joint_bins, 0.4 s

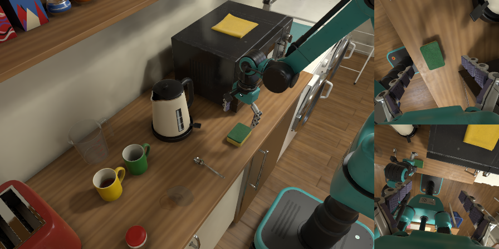R joints -19 11 81 0 90 19, 497 -16 485, 0 0 -100, 0 -100 0, 116. L joints -5 31 151 -2 87 87, 486 152 107, 5 3 -100, 99 -13 5, 116. Torso joints 297. Camera 180 809 846, 45 -51 -74, -78 -62 -4

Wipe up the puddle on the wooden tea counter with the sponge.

128 128 128 128 128 128 255 130 138 138 133 132 143 255 128
